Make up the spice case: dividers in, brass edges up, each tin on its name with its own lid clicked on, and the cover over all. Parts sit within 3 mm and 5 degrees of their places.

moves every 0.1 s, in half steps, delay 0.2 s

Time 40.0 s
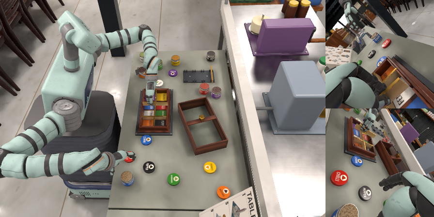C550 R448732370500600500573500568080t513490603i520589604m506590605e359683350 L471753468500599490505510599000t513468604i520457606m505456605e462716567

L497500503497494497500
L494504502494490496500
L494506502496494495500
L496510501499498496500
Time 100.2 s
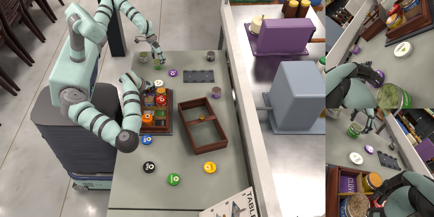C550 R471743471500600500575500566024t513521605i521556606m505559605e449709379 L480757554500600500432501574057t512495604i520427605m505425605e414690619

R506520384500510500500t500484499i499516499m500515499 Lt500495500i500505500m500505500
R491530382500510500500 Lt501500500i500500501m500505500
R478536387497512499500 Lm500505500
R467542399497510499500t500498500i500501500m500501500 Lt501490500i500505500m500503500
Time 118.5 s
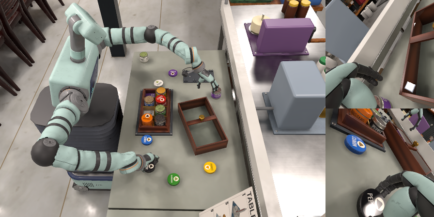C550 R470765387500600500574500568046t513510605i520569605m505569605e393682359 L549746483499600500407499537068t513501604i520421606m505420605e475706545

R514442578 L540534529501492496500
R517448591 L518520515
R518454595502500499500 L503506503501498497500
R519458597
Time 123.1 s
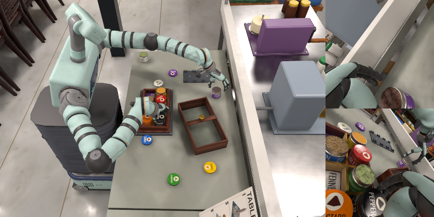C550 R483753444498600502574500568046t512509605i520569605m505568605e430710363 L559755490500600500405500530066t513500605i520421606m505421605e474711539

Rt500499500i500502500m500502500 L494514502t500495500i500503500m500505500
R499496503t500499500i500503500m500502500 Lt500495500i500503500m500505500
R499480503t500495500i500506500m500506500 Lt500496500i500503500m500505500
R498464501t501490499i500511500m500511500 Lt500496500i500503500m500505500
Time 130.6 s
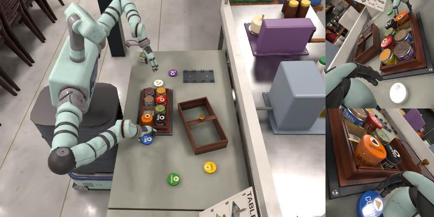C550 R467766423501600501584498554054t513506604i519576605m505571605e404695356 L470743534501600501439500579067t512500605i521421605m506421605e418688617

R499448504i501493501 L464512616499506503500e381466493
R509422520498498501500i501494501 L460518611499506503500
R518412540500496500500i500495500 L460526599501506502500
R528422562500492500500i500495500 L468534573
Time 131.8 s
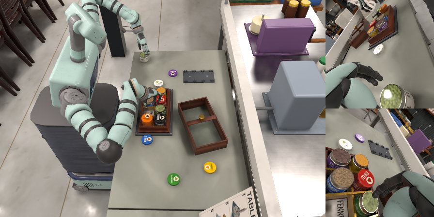C550 R474741463500600500577500564043t513507605i520554606m505571605e448705377 L457753573500600500446500584067t512500605i521421605m506421605e383679615

R480526541i500494500
R487516517i500494500
R494504502i500494500
Rt500509499i499496498m500496499
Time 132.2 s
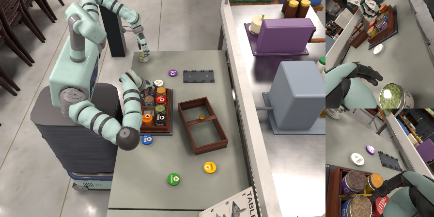C550 R469746477500600500574500567040t513507605i520548606m505571605e456709386 L457753573500600500446500584067t512500605i521421605m506421605e383679615

Rt501523497i497491495m500489498
Rt500505500i500498500m500496500
Rt500504501m500496501
R499498496t499501501m500497501
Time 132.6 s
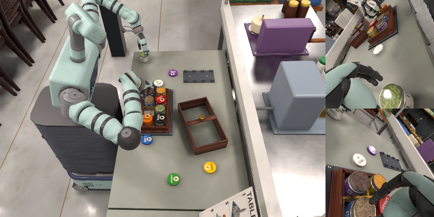C550 R469746477500600500574500567020t513519603i518539603m505565604e456709386 L457753573500600500446500584067t512500605i521421605m506421605e383679615

L499496496
R499498496t500506500m500495500
Rt500506500m500495500
Rt500505500m500495500
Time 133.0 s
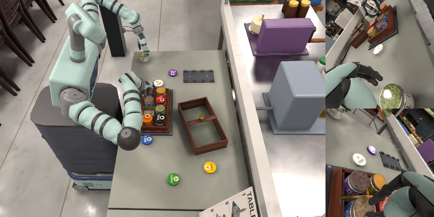C550 R469746476500600500574500567017t513521604i520540605m505561605e455709386 L457753573500600500446500584067t512500605i521421605m506421605e384679615

Rt500505500m500495500
Rt500505500m500495500
Rt500505500m500495500
Rt500505500m500495500
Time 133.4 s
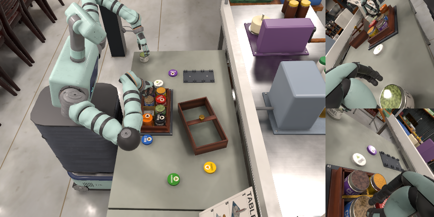C550 R469746476500600500574500567008t513527605i520540605m505555605e455710386 L457753573500600500446500584067t512500605i521421605m506421605e384679615

Rt500505500m500495500
R504498499t500505500m500495500 L504496499 B498500500
R509498497t500505500m500495500 L509496497 B495500500
R512496498t500505500m500495500 L514496497 B492500501
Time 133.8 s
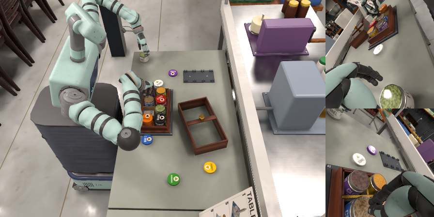C550 R469746476500600500574500567000t513532605i520541605m505549605e455710386 L458753573500600500446500584067t512500605i521421605m506421605e384680615

R516494499m500495500 L518496498 B489500501
R520496497t501514495i498495498m500495497 L520496497 B488500500
R524498496t501508497i499498499m500498498 L524496496 B487500500
R528498495t500503499i500499500m500501500 L528498496 B486499501
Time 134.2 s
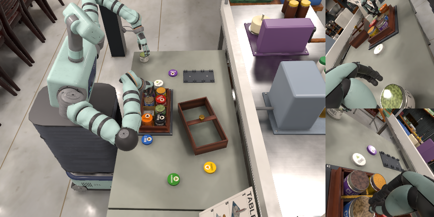C550 R469746476500600500574500568000t513535605i520541605m505544606e451710386 L458753573500600500446500584067t512500605i521421605m506421605e384680617

R527498497t501503499m499500500 L528498496 B486499501
R522496497t501504499m500499500 L524496496 B486500501
R520496497 L522496497 B488500501
R518498498 L518496498 B490500501
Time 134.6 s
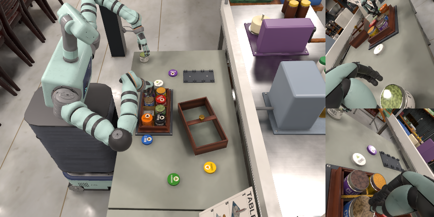C550 R469746476500600500574500568000t512536605i520541605m505544605e445711386 L458753573500600500446500584067t512500605i521421605m506421605e384682618

R514500497 L516498499 B492500500
R509498497t501503499 L510498499 B495500500
hold
hold
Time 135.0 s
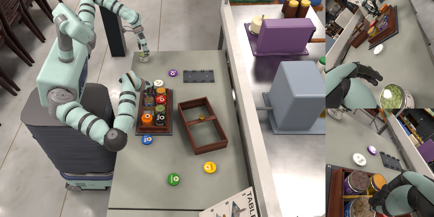C550 R469747476500600500573500568000t512536605i520541605m506544605e441712387 L458753573500600500446500584067t512500605i521421605m506421605e384683619

hold
hold
hold
hold
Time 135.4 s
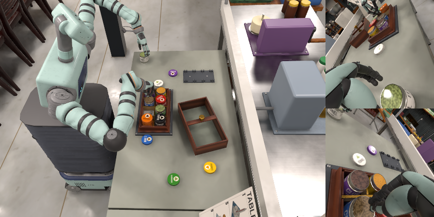C550 R469747476500600500573500568000t512536605i520541605m506544605e441712387 L458753573500600500445500584067t512500605i521421605m506421605e383683619

hold
hold
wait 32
R497480486500504500500t500501499i500502500m500502500 L496510495t500495500i499505500m500505500
R496466472500510500500t500486502i502515503m501515503 L495524493502502499500
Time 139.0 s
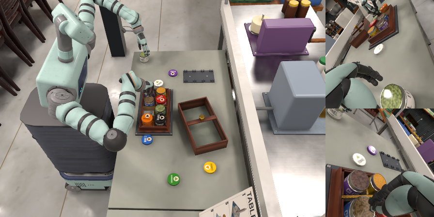C550 R469746476500600500573500568000t512536605i520541605m506544605e441712387 L458753573500600500445500584067t512500605i521421605m506421605e383683619

R495472443500520500500t500470502i501532502m500529502 L496528495i500505500m500505500
R494486415500532500500t501463499i501536500m500531500 L497524497t500496500i500505500m500505500
R492500393500540500500i500528498 L497512497t500496500i500505500m500505500
R492514380500544500500t500485497i498516497m499513498 Lt500496500i500505500m500505500
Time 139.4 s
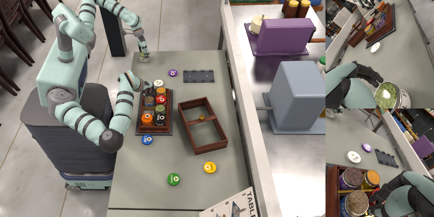C550 R469742467500600500581500559030t512518607i522559609m506563608e434706378 L458758572500600500446500584058t513496605i520426605m506426605e386684619

R491526376500546500500i499511497 L499496498t500496500i500505500m500505500
R491534378498546501500i499509497 Lt500496500i500505500m500505500
R493540388498542501500t500499500 Lt500501500i500500499m500505500
R492548405498536501500 Lt501487499i499505499m500506498
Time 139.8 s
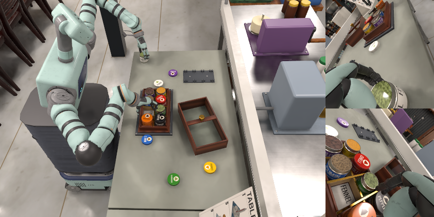C550 R467746441501600501596499529069t513498604i520578607m505580606e414701363 L457760572500600500446500584049t513493605i520432605m506431606e386684619

R494552434498526501500m500501500 Lt502472495i499512498m499511497
R496548463500514500500i501504498 Lt503461489i499518497m499516495
R499528484i501504498 L498498501t503463490
R498508494498502501500 Lt503463489i498520496m500519494
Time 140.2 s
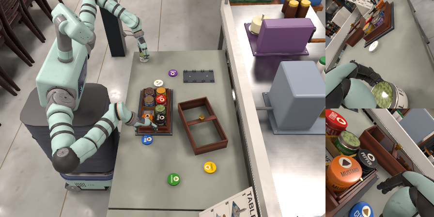C550 R466757424500600500600500506071t513497604i519580607m505581606e403701359 L457760572500600500446500584045t513491604i520433605m505433605e386684619

hold
R498498501500500500500
hold
L499494496
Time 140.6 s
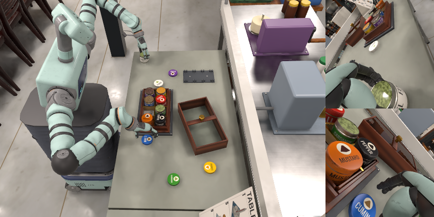C550 R466760423500600500600500505072t513497604i520581607m505582606e403702359 L457760572500600500446500584044t513490605i521433605m505433605e386684619

L500480481
L501462461500498500500
L503456431500496500500
L506456403500496500500
L509460385498496501500
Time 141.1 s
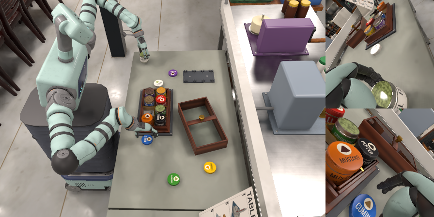C550 R466760423500600500600500505072t513497604i520581607m505582606e403702359 L458755566500600501445499584044t513490605i521434605m505433605e389684619

L508464378497494499500
L508466377497494499500
L508468377497494499500e622524460
L507470375500494500500e628514443
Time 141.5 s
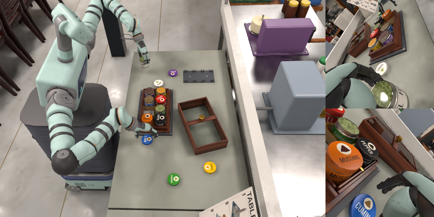C550 R467760423500600500600500505072t513497604i520581607m505582606e403702359 L460747541500600501442499582044t513490605i521434605m505433605e408690617

L506472373500494500500e628508424
L508474372497494499500
L509476374497494499500
L507480375500494500500
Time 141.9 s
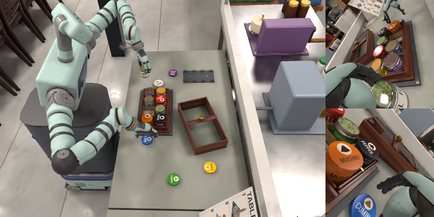C550 R467760422500600500600500505072t513497604i520581607m505582606e403702359 L463741513500600501439499579044t513490605i521434605m505433605e435692601

L507486375500494500500
L509492374497494499500
L508500377497494499500t502463489
L506514390
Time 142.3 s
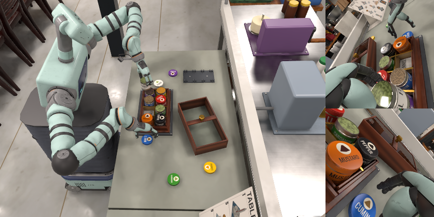C550 R467760422500600500600500505072t513497604i520581607m505582606e403702359 L466737485500600501435499576044t513490605i521434605m505433605e453690574

L507528411499496498500
L503540442
L501544472
L501530491
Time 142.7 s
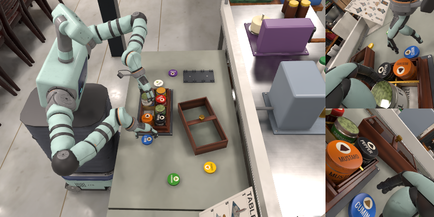C550 R467760422500600500600500505072t513497604i520581607m505582606e403702359 L468742462500600501433499574044t512490605i521434605m505433605e458693553

hold
hold
hold
hold
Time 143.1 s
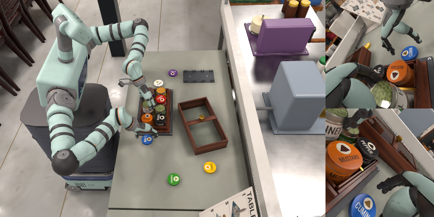C550 R466760422500600500600500505072t513497604i520581607m505582606e403701359 L468747460500600500433500574044t512490605i521434605m505433605e459696551

hold
R498496505 L498498505
L498498507
hold
hold
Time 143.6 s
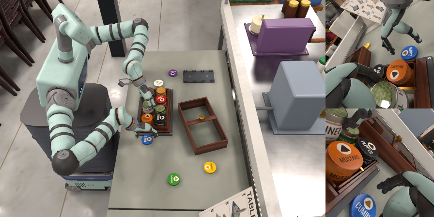C550 R466760423500600500600500505072t513497604i520581607m505582606e404702359 L468748460500600500433500574044t512490605i521434605m505433605e459696552

hold
L496500501499498503500
L496504501
L498510501499500503500
L499518503
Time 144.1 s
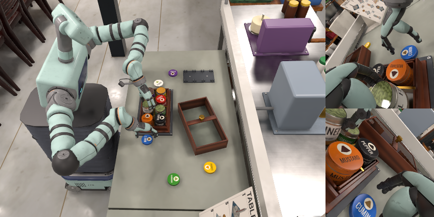C550 R466760423500600500600500505072t513497604i520581607m505582606e404702359 L468748460499600500432500573044t512490605i521434605m505433605e459696552

L499526503
L496528501
L496524501
L498514501
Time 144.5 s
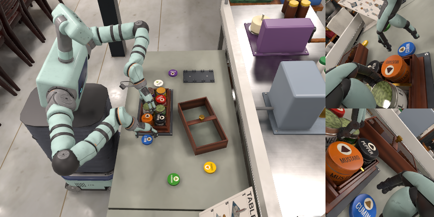C550 R466760423500600500600500505072t513497604i520581607m505582606e404702359 L468754460498600499432499573044t512490605i521434605m505433605e460701552

L499506503
hold
hold
R499512504t500504500m500498499 L499496503t502471493i498516497m500514496
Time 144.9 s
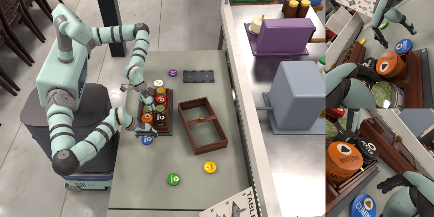C550 R466760423500600500600500505072t513497604i520581607m505582606e404702359 L468757460498600499432499574044t512490605i521434605m505433605e460702552

R502526506t500506500i500502498m500496499 Lt501490499i499505499m500505499
R501528504i500502499m500495500 Lt500501500i500499500m500499500
R499524503t500505500i500502498m500495500 Lt500501500
R496514501t500506500i500503498m500494500 Lt500501500i500498500m500498500
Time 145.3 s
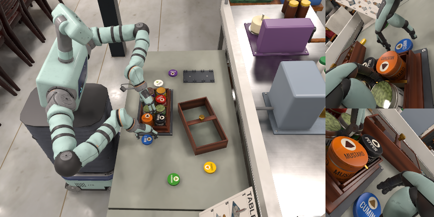C550 R467765423500600500600500505064t513502604i520580607m505578605e405705359 L468757460498600499432499573047t512492605i521433605m505432605e460702552

Ri500503498m500495500 L496492501t500501500i500498500m500498500
Rt500505500i500508498m500495500 L496476501t500505499i500494500m500494500
Rt500505500m500495500 L499460504t500510499i500489500m500489500
Rm500495500 L503456520t501511500i500487500m500487500
